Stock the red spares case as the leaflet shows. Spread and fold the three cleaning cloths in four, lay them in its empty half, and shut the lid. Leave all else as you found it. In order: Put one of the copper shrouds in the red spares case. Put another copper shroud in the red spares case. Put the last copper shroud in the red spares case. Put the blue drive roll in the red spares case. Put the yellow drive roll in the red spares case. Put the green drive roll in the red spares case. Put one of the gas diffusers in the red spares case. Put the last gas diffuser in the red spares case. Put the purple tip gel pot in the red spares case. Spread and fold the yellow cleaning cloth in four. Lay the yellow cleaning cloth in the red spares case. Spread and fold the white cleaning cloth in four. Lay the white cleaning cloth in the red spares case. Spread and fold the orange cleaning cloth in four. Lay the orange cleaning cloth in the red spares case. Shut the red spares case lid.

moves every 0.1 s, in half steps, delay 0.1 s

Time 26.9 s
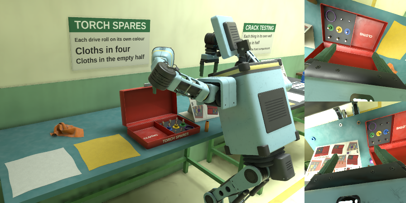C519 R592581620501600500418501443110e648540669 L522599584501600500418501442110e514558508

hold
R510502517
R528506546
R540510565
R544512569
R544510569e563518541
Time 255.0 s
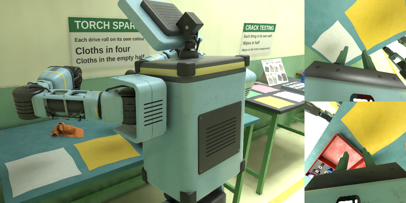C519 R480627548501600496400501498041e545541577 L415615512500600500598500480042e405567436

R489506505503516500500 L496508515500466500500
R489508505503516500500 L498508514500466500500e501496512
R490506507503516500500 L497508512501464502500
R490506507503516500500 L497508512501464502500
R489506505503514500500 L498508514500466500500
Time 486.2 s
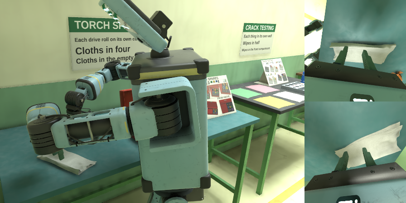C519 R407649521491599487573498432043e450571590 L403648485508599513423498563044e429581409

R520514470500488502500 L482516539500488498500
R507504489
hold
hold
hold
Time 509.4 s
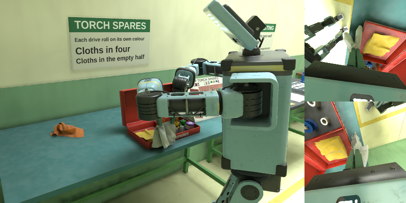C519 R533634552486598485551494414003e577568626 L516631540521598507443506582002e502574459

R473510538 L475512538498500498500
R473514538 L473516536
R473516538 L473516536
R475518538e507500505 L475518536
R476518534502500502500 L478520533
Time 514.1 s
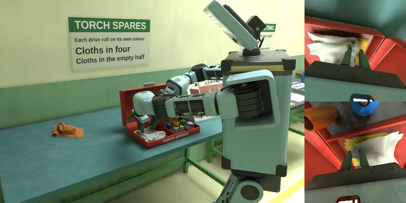C519 R507659587470595508548522415021e580578627 L491657576504595530444477580022e517587490

R494494513505502505500 L492494511507500503500
R497486510 L493488507
R499478506 L494480503
R499474504 L496474501
R503474504 L496474499
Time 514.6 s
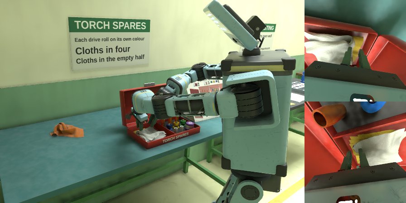C519 R505655590468594511546526415021e580576628 L489653578503594533444474579022e517586491

R506466499500500498500 L499468494498500500500
R511458494498500498500 L503458490496500499500
R513454492495500497500 L502454486
R515452490 L504454483497500496500
R520448483495500497500 L507450477495500497500
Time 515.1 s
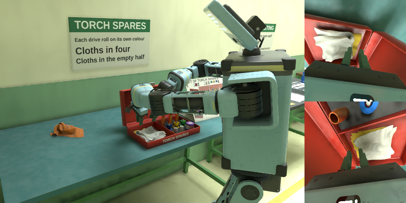C519 R508644589469595509547523415021e582571630 L489643576503595531444476579022e513581487

R527446478495502497500 L512444468495500497500
R529444474495502497500 L515442466495500497500
R529442474493502497500 L515442464495500495500
R531444473493502495500e509466505 L513442464493500495500
R529448476 L511446466
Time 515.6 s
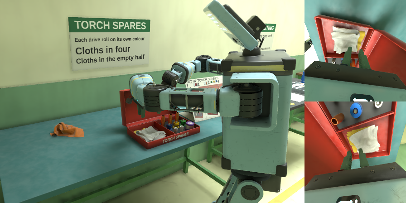C519 R514631583471596505546518413021e585564632 L492630568506596527443481580022e507573478

R518466485498500498500 L509466479498502498500
hold
L500502502500500498500
hold
hold
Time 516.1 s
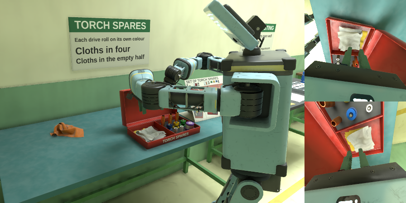C519 R518623580473596503546516413021e586560633 L494623563508597525443484581022e505569474

R500500498
hold
R498500498 L500500500
hold
R500500498
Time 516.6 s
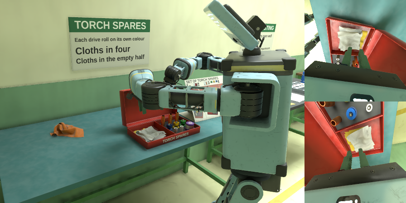C519 R518623580473596503546516413021e586560633 L494623563508597525443484581022e505569474

hold
hold
B501501500
B503504499
B507509498
B510513498
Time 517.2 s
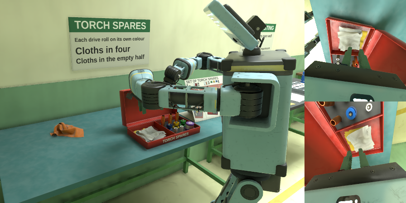C519 R518623579473596503546516413021e585560632 L493622563508597525443484581022e505569474

B514518497
B517522497
B520525496
B522528495
B525531494
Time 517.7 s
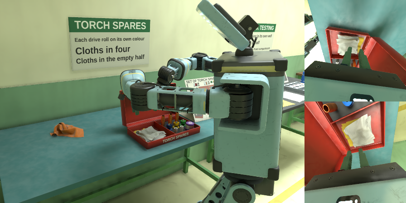C519 R509623575473596503545516412021e575560626 L484622558508597525444484581022e493569468

B527533494
B528535494
B528537494
B529538494
B530537494
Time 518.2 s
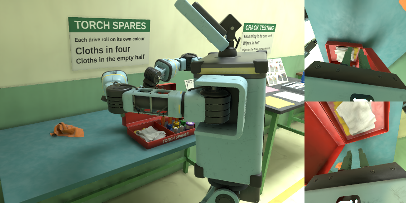C519 R488623565473596504543516411021e558560615 L463623549509597525446484583022e472569460

B529537493
B528536493
B527535494
B526533495
B524530495
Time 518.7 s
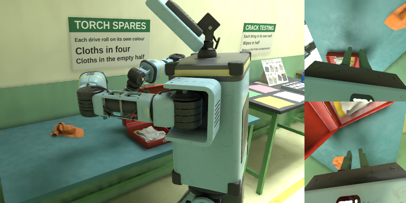C519 R468623555473596505541516410021e539560604 L442623540509597524448484584022e449569451

B522527495
B519524496
B516520496
B512516497
R502500502 B509512498
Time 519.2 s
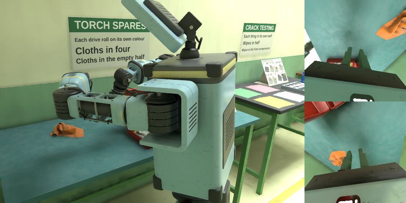C519 R453623549473596505539516409021e524560597 L428623534510596524449484585022e432569444

B506507499
B503503499
B507504496
B518509489
B531515481
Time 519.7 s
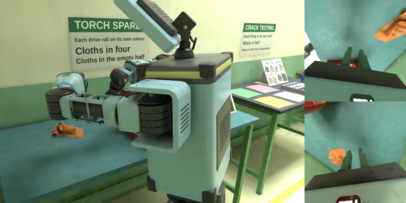C519 R449623548473596505538516409021e520560595 L423622533510597524450484585022e427569443

B542520475
B550524471
B554526468
B554527467
B550525469
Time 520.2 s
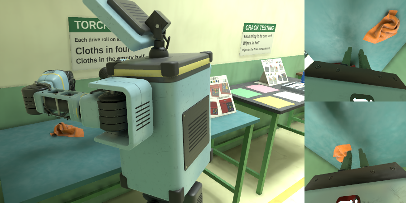C519 R431623556474596508530516406021e508560596 L404623544512597523459484590022e400569455

B544522473
B535517479
B523511486
B511505493
hold
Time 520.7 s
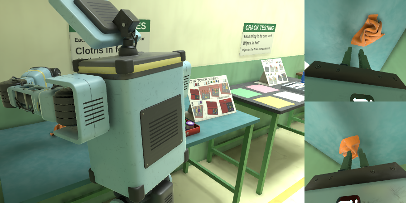C519 R415624566475596510521515403021e496560599 L387623557515596522467484593022e376569468

hold
hold
hold
hold
hold
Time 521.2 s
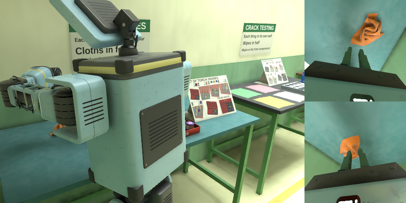C519 R416623566475596510521516403021e496560599 L388622557514597522467484593022e375569468

hold
R499496513497502499512 L500502491497512503512
R498492529493506499500 L496506482492522506500
R495490537493508499500 L495506478490526507500
R496490537493506499500 L497504479490526507500
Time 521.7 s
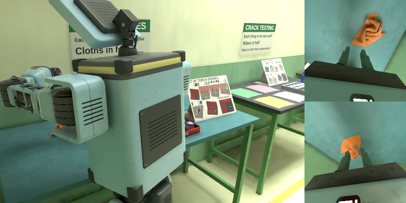C519 R415623569476597508519513403033e497560599 L387623555514597518475486596034e375569468

R496490537493506499500 L497504477490526507500
R498492536493508499500 L495504478490526507500
R497492534492508497500 L495504478492526506500
R496490535492506497500 L495506478492526506500
R496490535493506499500 L495506478490526507500
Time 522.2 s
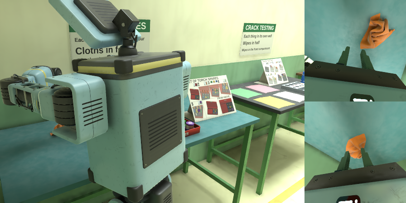C519 R415620579478597503512506401033e500560600 L386624549511599506500493600034e375568469

R496490535495506498500 L498506481490528507500
R493492534495508498500 L505508491497528508500
R490492533496510500500 L512512501502530510500
R487494530498514501500 L513516505504530509500
R482494530500516500500 L516516506506530508500
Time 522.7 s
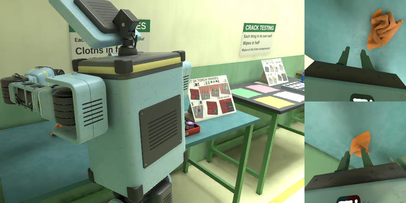C519 R413618588479598499505500400033e500560600 L387627546504600500527499596034e376567469

R480496529500516500500 L516516506506530508500
R480496529500516500500 L517514508504530509500
R480496529500516500500 L517514508504530509500
R480496529500516500500 L517516508506532508500
R480496529500516500500 L517516508506530508500
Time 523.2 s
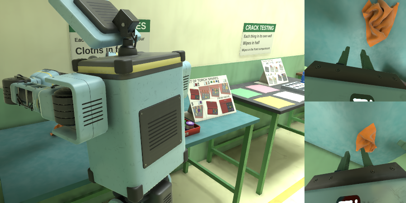C519 R408617595479598501492500400033e496560599 L391630547497600504551498586034e377568470

R479496527500516500500 L517514508506530508500
R480494529501518502500 L517514508504530509500
R480496529501516502500 L517516508504530509500
R480498524500514500500 L517524519505528507500
R481502517500514500500 L515534528505528502500
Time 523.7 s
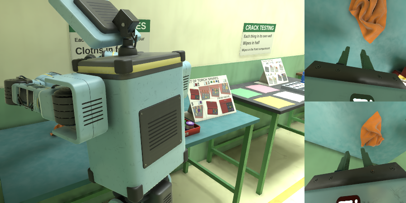C519 R403616603480598505476500403033e490559597 L395635549491599510573500568034e377569471

R480506513500514500500 L513538534505526502500
R480506513500512500500 L513538536503526503500
R480506513500512500500 L515536535503526503500
R481506513502512499500 L515536535505526502500
R481506511502512499500 L515538533505526502500
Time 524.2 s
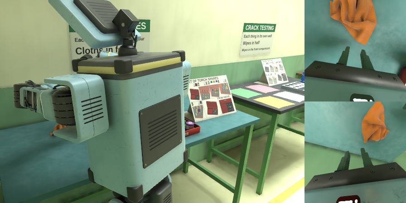C519 R397617608481598507463499407033e484560594 L400645558491598517589500545034e383575477

R481506511500512500500 L514536531503524503500
R488504507 L509520520503516501500
L503506507
hold
hold
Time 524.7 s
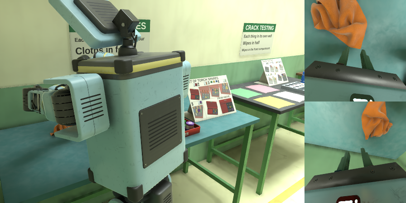C519 R393618610482598509456500410033e479561592 L402652565493597521596500529034e388580480

hold
hold
R501502502 L500500500
R502502504
hold
hold
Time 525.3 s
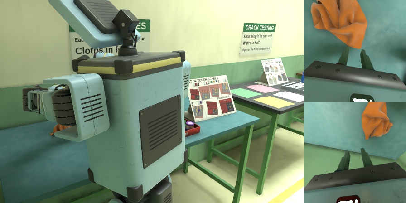C519 R393618611482598509456500410033e479561592 L402652564494597522596500529034e388580480

hold
L498514505
L493528510
L494536511
L494536511
L496538511
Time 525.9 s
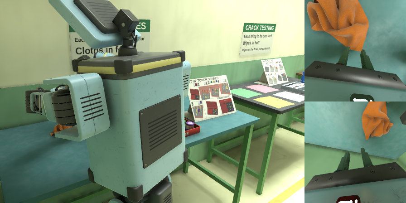C519 R393618611482598509456500410033e479561592 L401655566494597522596500529034e390583482

L498536510
L499524507
hold
hold
hold
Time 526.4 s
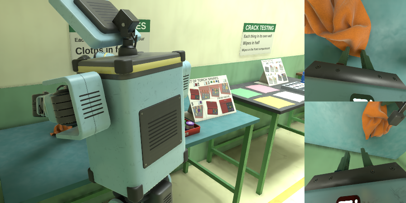C519 R393618611482598509456500410033e479561592 L401663568493597522596500529034e395587484

hold
hold
L501500502
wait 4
L500502500
L501506502
L501506502
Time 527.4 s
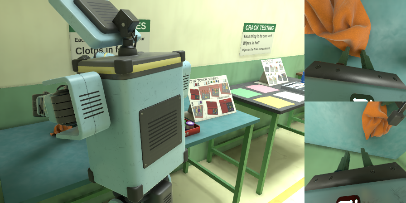C519 R393618611482598509456500410033e479561592 L401664569493597522596500529034e395587484

L499506503
L498506501
hold
hold
R500500500 L500506500498500501500
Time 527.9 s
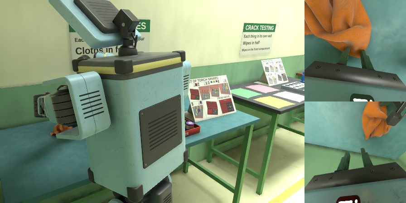C519 R394618611482598509456500410033e479561592 L401664569494597522596500529034e396588484

hold
hold
L500506500500500500497
hold
L497504499500500500497
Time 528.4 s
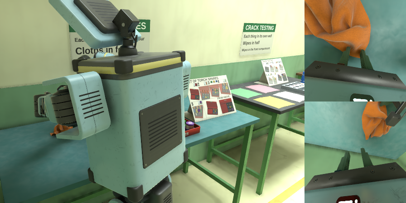C519 R394618610482598509456500410033e479561592 L401664569494597522596500529031e396588484

hold
L497506499499500503497
hold
L499506498500500500497
hold
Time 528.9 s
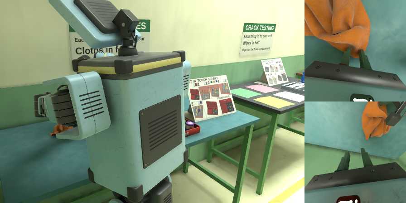C519 R394618610482598509456500410033e479561592 L401664569493597522596500529023e396588484

L497506499500500500497
hold
L499506498498500501497
hold
L500506500500500500497
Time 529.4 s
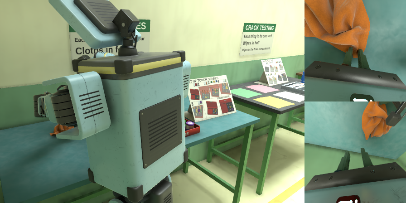C519 R394618610482598509456500410033e479561592 L401664569494597522596500529018e396588484

hold
L497506499500500500497
hold
L499506498498500501497
hold
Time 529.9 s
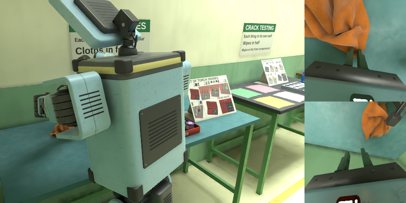C519 R394618610482598509456500410033e479561592 L401664569494597522596500529010e396588484

L500506500500500500497
hold
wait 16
L499506498500500500497
hold
hold
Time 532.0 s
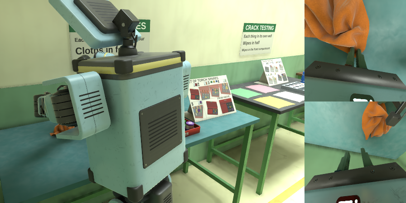C519 R394618610482598509456500410033e479561592 L401664569494597522596500529008e396588484

hold
hold
hold
hold
L500508500
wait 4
L502486495498500501500
L506474489498498501500
L510478483500494500497
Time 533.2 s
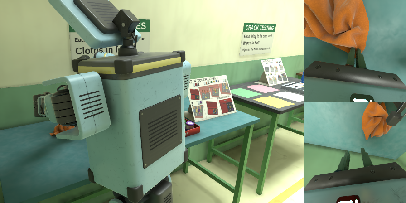C519 R394618610482598509456500410033e479561592 L401663569493597521596500529002e395587484

L516488478503492501500
L520490476503492501500
L522492475503492501504
L520494476503490501500
L522494475503490501500
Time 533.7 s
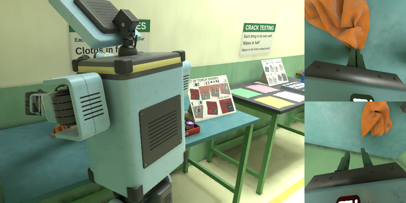C519 R394618611481598509456500410033e479561592 L405659563491597522594501535002e389584480

L523494472503490501500
L526498469503490501500
L527500466503490501500
L529502466503490501500
L529502466503490501500
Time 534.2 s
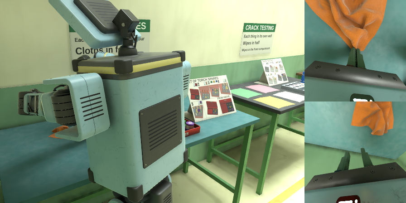C519 R394618611481598509456500410033e479561592 L412658555487596524590501544002e385583476

L525502467503490501500
L515500480
L506500493500498500500
hold
hold
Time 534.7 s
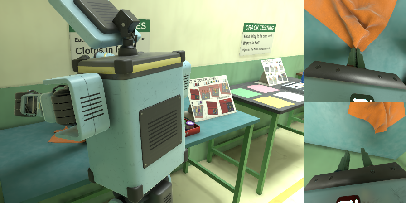C519 R394618611482598509456500410033e479561592 L417658548485596525587501550002e383583474

hold
hold
Re499478498
Re498464496
Re498462495
R499500498e495466493
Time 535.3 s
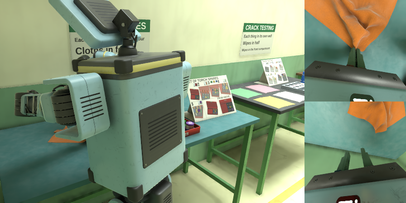C519 R394618611482598509456500410033e479557592 L417658548485596525587501550002e383583474

Re494466492
Re493466490
Re493466488
Re492470486
Re489470485
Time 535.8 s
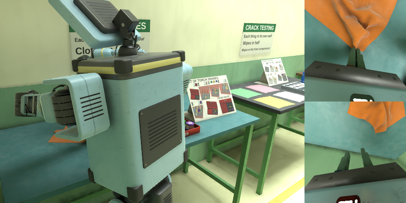C519 R394618610482598509456500410033e477548589 L417658548485596525587501550002e383583474

Re493474488
hold
hold
hold
hold
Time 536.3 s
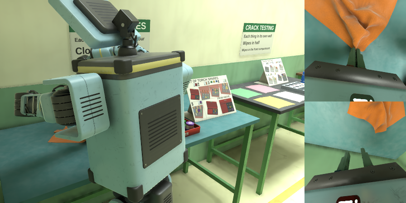C519 R393618610481598509456500410033e476543587 L417658548485596525587501550002e383584474

hold
R508514494498512496504
R517528488495524493500e502518504
R521534482492526492500e504528509
R521532484492526491500e503526507
R523536483493526490500
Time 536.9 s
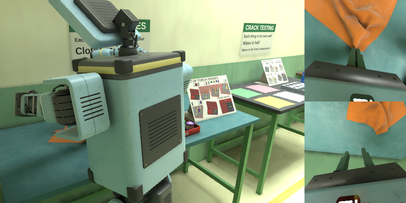C519 R396622608486599508445499417037e476546588 L417658548485596525587501550002e383583474

R521532482493526490500
R521530482492526491500
R521534482492528491500
R522546486490526491500
R522556486488524492500
